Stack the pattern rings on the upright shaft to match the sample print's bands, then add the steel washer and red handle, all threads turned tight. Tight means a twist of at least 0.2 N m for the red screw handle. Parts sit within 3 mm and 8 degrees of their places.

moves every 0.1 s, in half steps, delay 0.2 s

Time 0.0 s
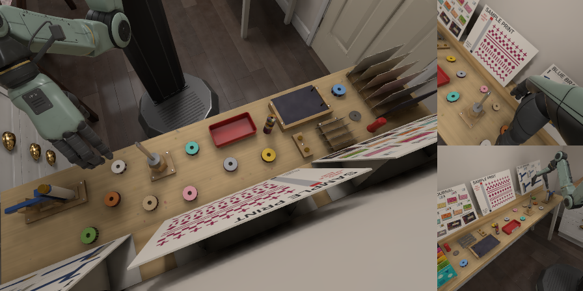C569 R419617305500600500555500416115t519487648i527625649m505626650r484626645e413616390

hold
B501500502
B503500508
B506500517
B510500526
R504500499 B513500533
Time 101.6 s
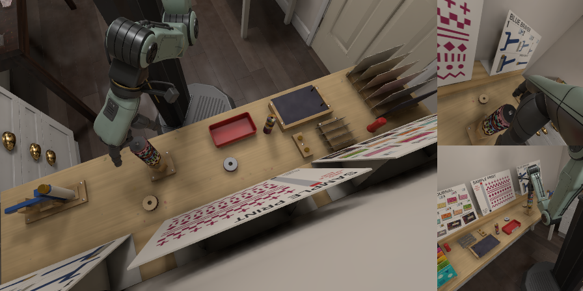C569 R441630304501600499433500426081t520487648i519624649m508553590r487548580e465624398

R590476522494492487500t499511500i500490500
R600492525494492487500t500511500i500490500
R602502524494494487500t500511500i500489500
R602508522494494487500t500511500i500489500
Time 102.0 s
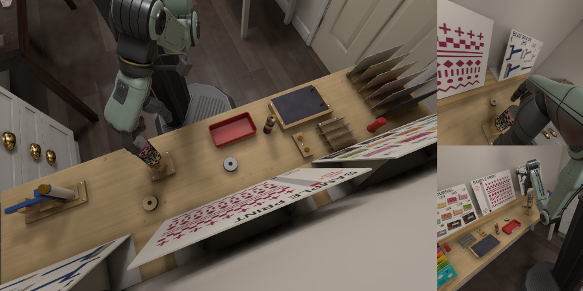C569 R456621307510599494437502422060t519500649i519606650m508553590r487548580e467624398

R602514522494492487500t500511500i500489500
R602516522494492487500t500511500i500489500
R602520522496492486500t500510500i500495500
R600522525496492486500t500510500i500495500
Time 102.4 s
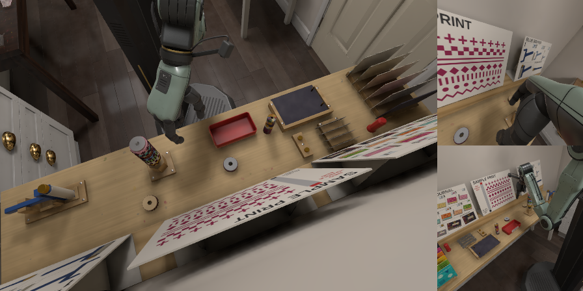C569 R479622311519598490441503419040t519513649i519592650m508553590r487548580e471625405

R600524523494492487500t500499500i500499500
R600528523494492487500t501502499i501493499m500500499r500500498
R600528523494492487500t500501500i500499500m499500500r500500499
R598530523494492487500t500505500i500499500m500500501r500499500
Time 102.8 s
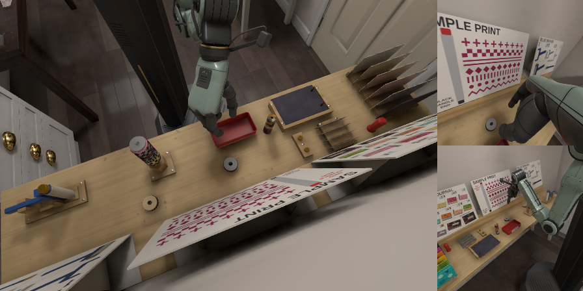C569 R502627316528595487446504416026t519524649i520586650m508553590r487548580e473627413

R598530521494494487500t500504500m500500501r500500501
R598530521494494485500t500501500i500498500
R598532523494492485500t500504499i500494499m500500498r500501499
R598532523494492487500t500502500i499500500m500501500r500500501
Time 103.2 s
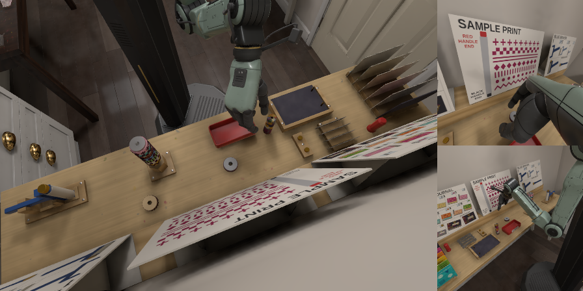C569 R524633321537592484451505413023t520526649i520584650m508552590r487548579e473627417

R598532523494492487500t500504500i500498500m500500499r500500499
R600532521494492487500t500500501i500503501m500500501r500500501
R598532521494492487500
R598530523494492487500
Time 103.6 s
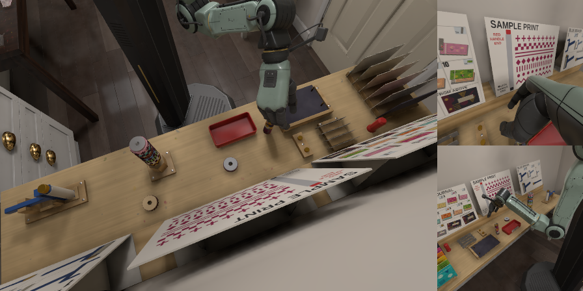C569 R549640326547586482457505410018t520529648i520582650m508553589r487548579e475627419

R600530523492492487500
R600532521494492487500
R598532521494492487500
R598530521494492487500
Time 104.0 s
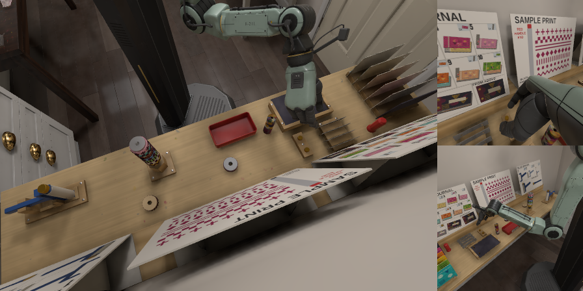C569 R569646330555581481462504408020t520528649i520584650m508552589r487549580e479627418

R598532521494492487500
R598532521492494487500
R599534519494494487500
R599534515494492487500
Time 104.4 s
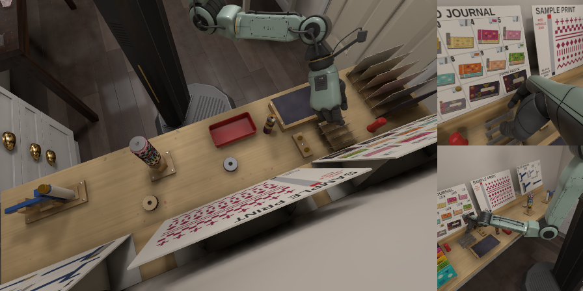C569 R594653335564574481468503405020t520528649i520584650m508552589r487549580e490624415

R590536510494492489500
R582536507495494491500
R559528502495496493500
R536520499497496494500
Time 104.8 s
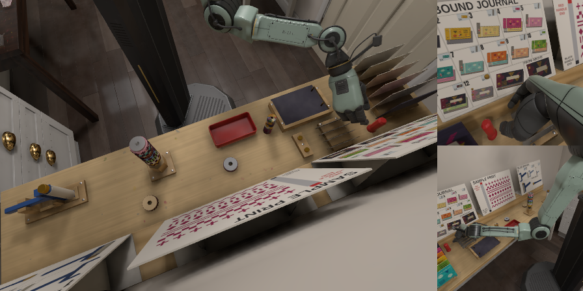C569 R614660338571568481473501404020t520528649i520584650m508552589r487549580e499622412

R520512497
R510506497500498498500
R506504497
hold
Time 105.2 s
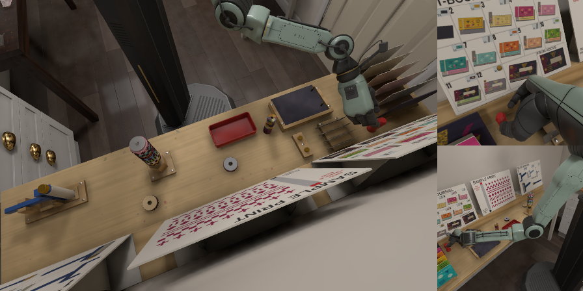C569 R624665338574565481475500403020t520528649i520584650m508552589r487549580e507618410

hold
hold
hold
R508510499
R518520496
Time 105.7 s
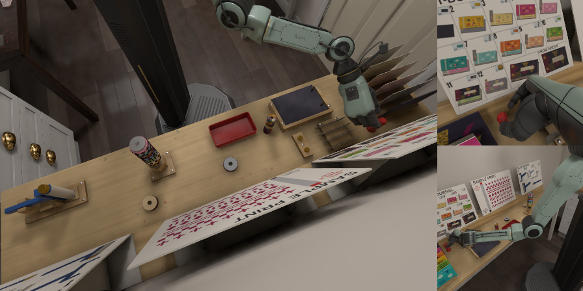C569 R624665338574564481476500403020t520528649i520584650m508552589r487549580e507618410

R522522495
R520520495
R514516496
R510510499
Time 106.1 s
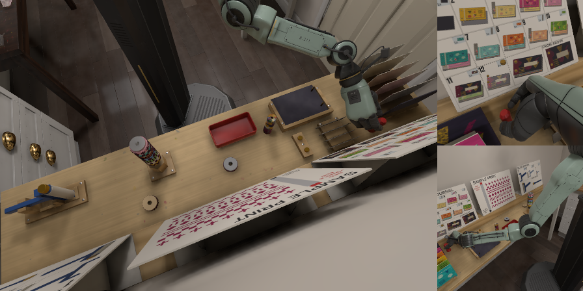C569 R628670337574564481476500403020t520528649i520584650m508552589r487549580e513615408

R504506499
R502504500
hold
hold
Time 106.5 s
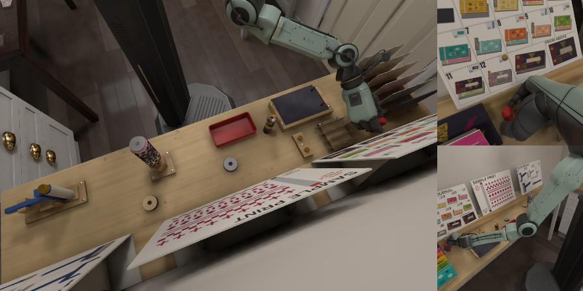C569 R630671336574564481476500403020t520528649i520584650m508552589r487549580e515614407

hold
Rt500505500i500495500
Rt500507500i500494500
Ri500493500
Rt500506500i501493500
Rt500500499i501496500
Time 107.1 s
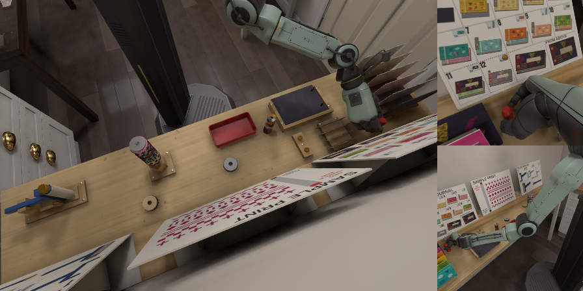C569 R630671336574564481476500403013t520533649i520579651m508552589r487549580e515614407

Rt500507498i501493498m500500499r500500499
Rt501514496i502487496m500500496r500500496
Rt502520495i503483494
Rm500500496r500500496
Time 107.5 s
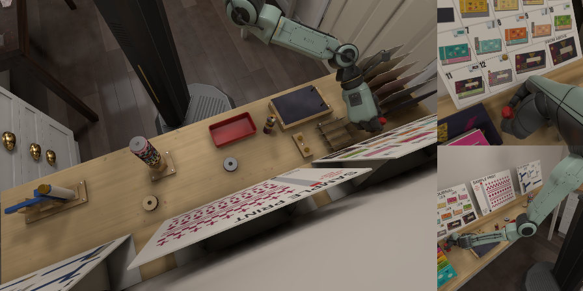C569 R630672336574564481476500403011t519534649i521576651m508552589r487549580e515614407

Ri502482494m500500496r500500497
Rm500500496r500500497
Rm500500496r500500497
Rt502519494m500500496r500501497
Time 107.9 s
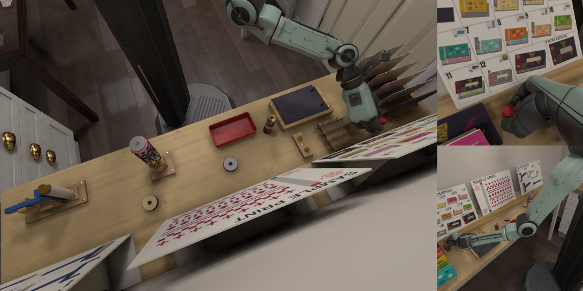C569 R630672336574564481476500403009t520536649i521575650m508553583r487549575e515614407

R494488499
R484470500m500500497r500501497
R465458499500502500500t502518495m500501497r500501497
R445454495
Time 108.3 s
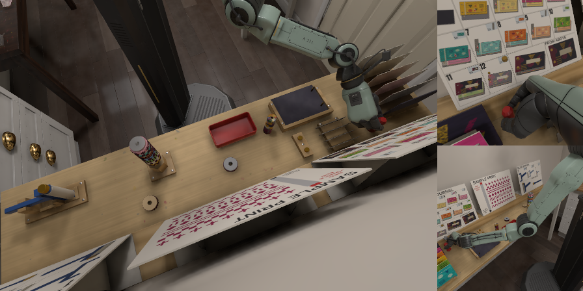C569 R629670336574564481475500403009t520536649i521575650m508553579r487550571e514614407

R428452492500502498500
R415456487500504498500m500501499r500501498
R409462484
R405468483500502500500
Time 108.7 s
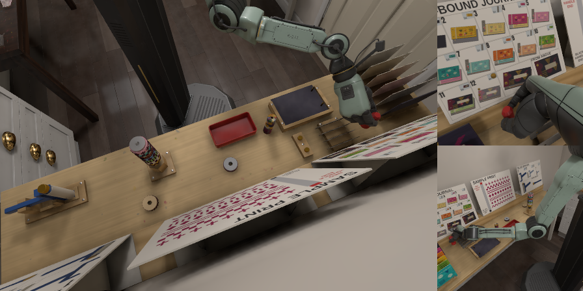C569 R615659335574564480474500404010t520536649i521575650m508554576r487551569e502620411

R403470481
R403472481498504500500
R401472481
R403472481
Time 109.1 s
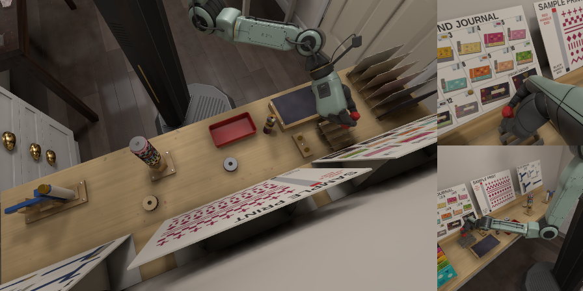C569 R594652331574564479472501404010t520536649i521575650m508555576r487551567e485625416

R403472481500504500500
R403472483
R403472483
R403474481500504500500
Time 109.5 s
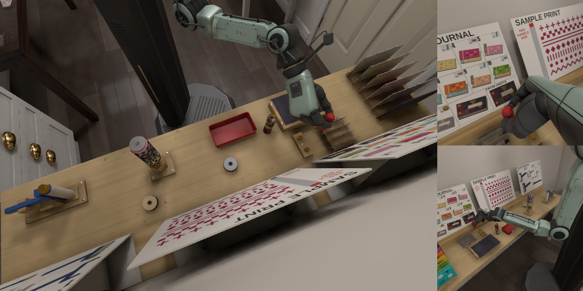C569 R572645327573564477470500405010t520536649i521575650m508555576r487551567e472627422

R403474481
R403472481498504500500
R403472481498504500500
R403472483500504500500
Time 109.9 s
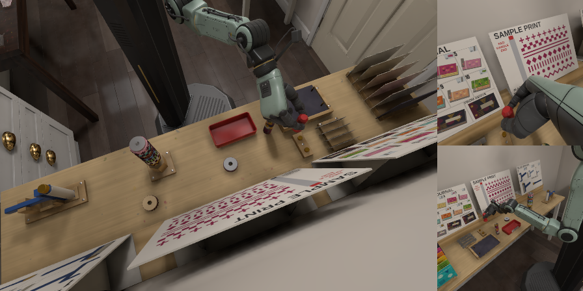C569 R550639323573564476468501405010t520536649i521575650m508555576r487551567e463627431

R403472483
R405472481500504500500
R405474481
R407474483500504502500
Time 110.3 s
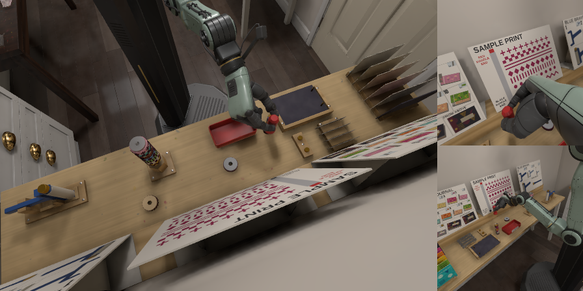C569 R528632320573564475467501406010t520536649i521575650m508555576r487551567e462627438

R407474483
R406474481500504500500
R406472481
R406472481500504502500
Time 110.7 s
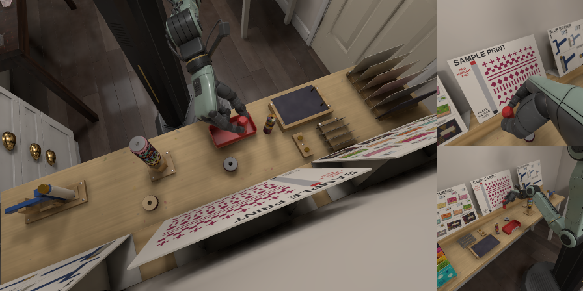C569 R504626315572564473464501407010t520536649i521575650m508555576r487551567e467627439

R403474481
R403472481
R403472481500504500500
R402474479
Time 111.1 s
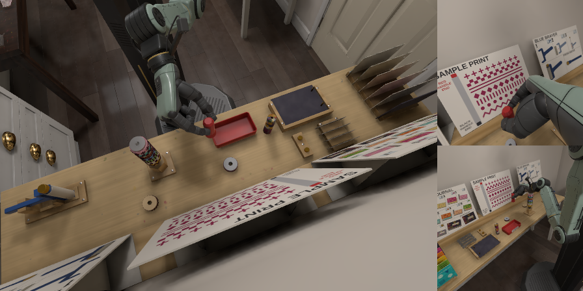C569 R485620312571564471463500407010t520536649i521575650m508555576r487551567e469627433

R402476479502504502500
R401478481
R403482481
R407488483500502500500
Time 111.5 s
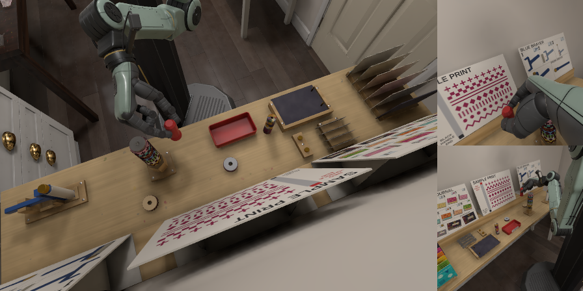C569 R463614308571564470460500408010t520536649i521575650m508555576r487551567e465627421

R421496485500504500500t503518495i503483495
R444502490
R467504494500502502500
R483502496
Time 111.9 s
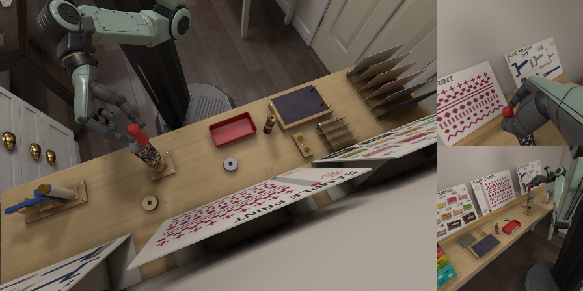C569 R443612304570564469459500409010t520536649i521576650m508555576r487551567e456626410

R492500499
R496500501
R498502500
hold
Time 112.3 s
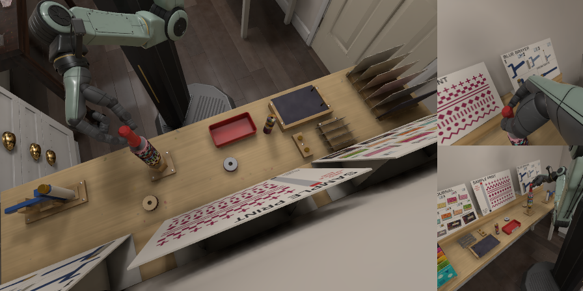C569 R440613304570564468459500409010t520536649i521576650m508555576r487551567e454625408

R500500500
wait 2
R500500500
R500502500
R500504500
R500506500
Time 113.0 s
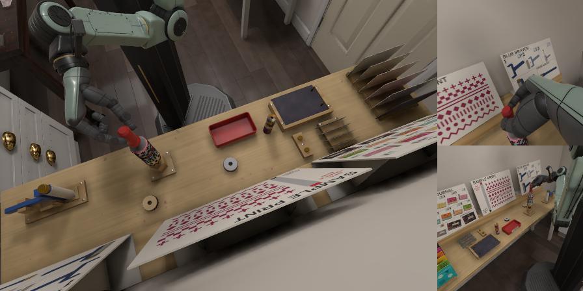C569 R439613304570564468458500409010t520536649i521576650m508555576r487551567e454625408

R500506500
R500506500
R500504500
R500504502
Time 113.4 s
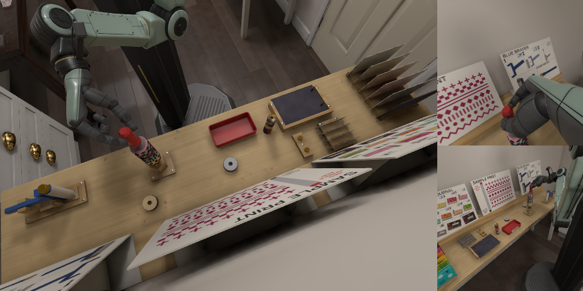C569 R439614304570564468458500409010t520536649i521576650m508555576r487551567e455625409

R500506502
R500506500
R500504500
hold
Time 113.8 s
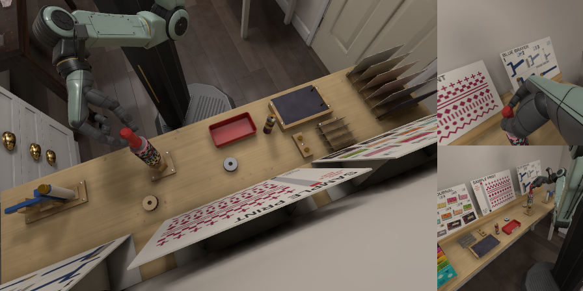C569 R439616304570564468458500409010t520536649i521576650m508555576r487551567e455625410

hold
R500502500500508500500
R502502502500516500500
R505502503500524500500
R503502506500530500500
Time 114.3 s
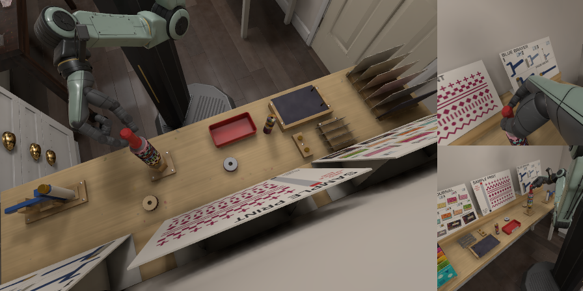C569 R439616304569564466456500410010t521536649i521576650m508555576r487551567e456626410

R505502505500532500500
R505502503500534500500
R505502503500534500500
R505502505500534500500
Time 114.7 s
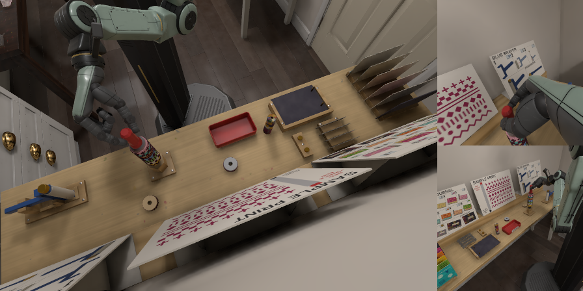C569 R440616304561564453439500421010t521536649i521576650m508555576r487551567e462627418

R505502503500534500500
R505502503500534500500
R505502503500534500500
R506502501500532500500
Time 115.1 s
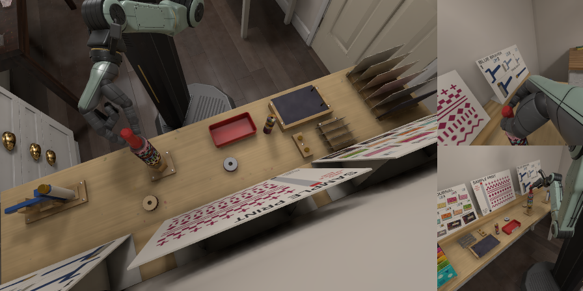C569 R440616304546564439420500439010t521536649i521576650m508555576r487551567e468627426

R506502501500532500500
R506502501500534500500
R506502501500534500500
R506502501502532500500
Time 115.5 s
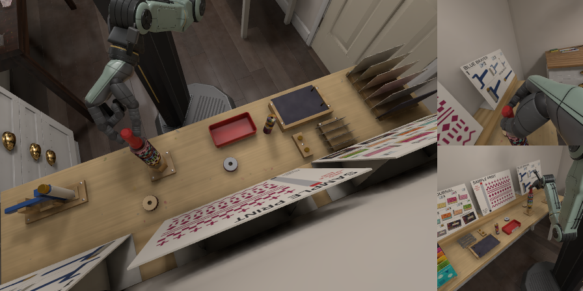C569 R440616305530564429408500461010t521536649i521576650m508555576r487551567e469627430

R506502499502532500500
R506502499500532500500
R504502499500526500500
R504502499500518500500
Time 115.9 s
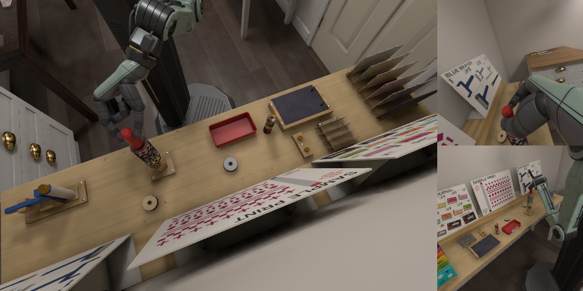C569 R440616305508564424401500489010t521536649i521576650m508555576r487551567e468627427

hold
R500502500502502498500
hold
R500502498500500500500
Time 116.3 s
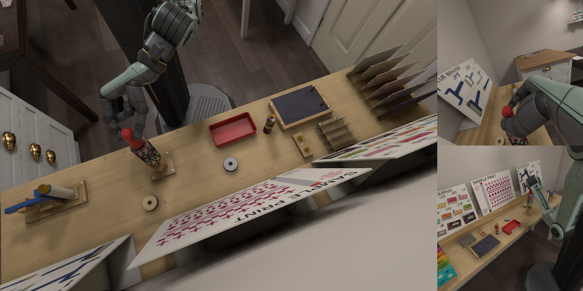C569 R441616305499564423400500501010t521536649i521576650m508555576r487551567e468627425

hold
hold
Rt501514496i501487496
Rt500505499i500495499
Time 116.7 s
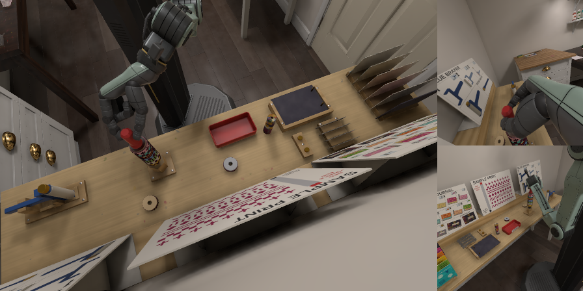C569 R441616305499564423400500501010t521536649i521576650m508555576r487551567e468627424

Rt500499500i500501500
hold
Rt500499500i500501500
Rt500499500
Rt500497500i500503500
Rt500493500i499507500m500498503r500499504
Rt499493500i499508500m500499507r500498506
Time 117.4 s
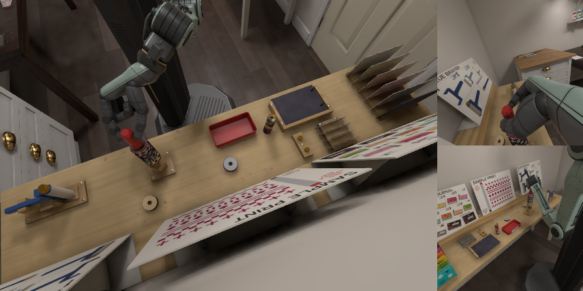C569 R441616305499564423400500501014t521533649i521578651m508555576r487551567e468628424

Rt499496500r500499506
Ri499502500m500500507r500499507
Rm500500507r500499506
Rm500500503r500499505
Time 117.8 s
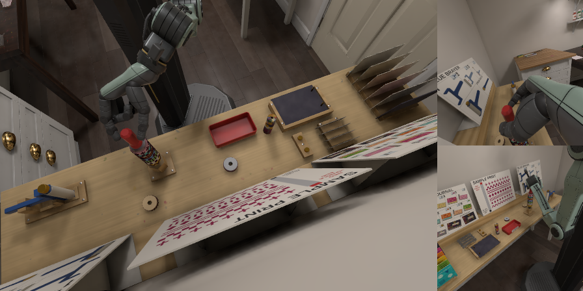C569 R441616305499564423400500501023t520527649i520586651m508553583r487550574e468627424

Rm499500503r500499503
Rm499500502
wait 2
R500498500503494504500m500500501
R500498500505488505500
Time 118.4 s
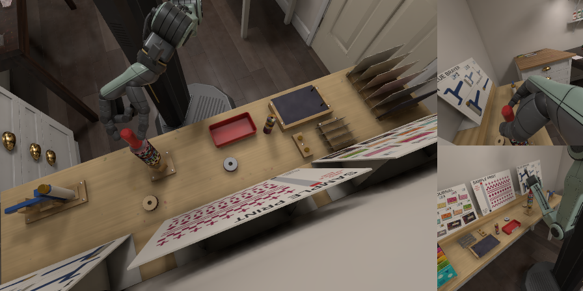C569 R441616305499564423400500501023t520527649i520586651m508553589r487548579e468627424

R498498500507482509500
R496498499510476511500
R498498498512472513500
R498498498512470514500
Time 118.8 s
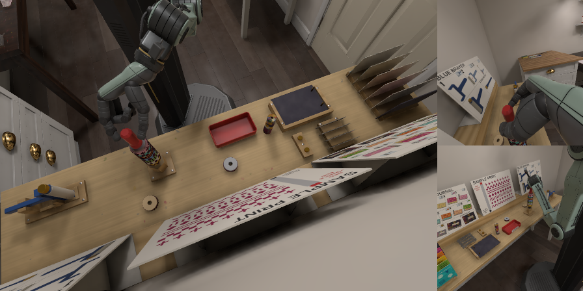C569 R441616305503567426400496492023t520527649i520586651m508552589r487548579e468627425

R498498498512470514500
R498496498512472513500
R498496498512472513500
R497498496512470514500
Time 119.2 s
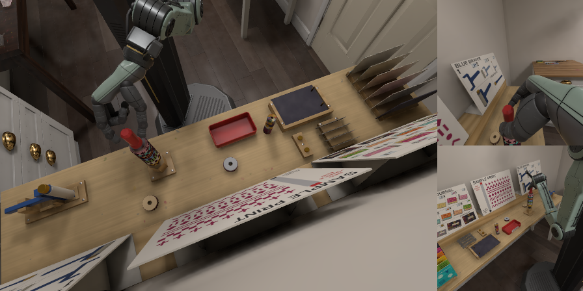C569 R441616304512575435406488469023t520527649i520586651m508552589r487548579e468628426

R499498496512470514500
R500498498512472513500
R500498498512472513500
R499496496512470514500
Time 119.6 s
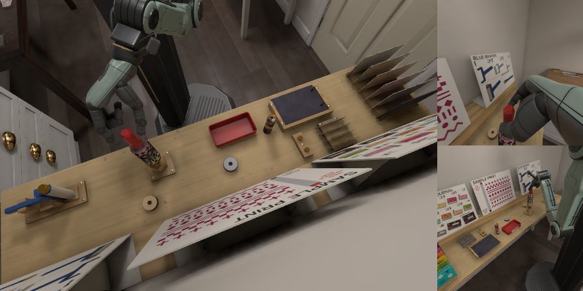C569 R441616304518583447419482445023t520527649i520586651m508552589r487548579e467627421

R499496496512470514500
R499498496514470512500
R499498496514472512500
R500498498512472514500
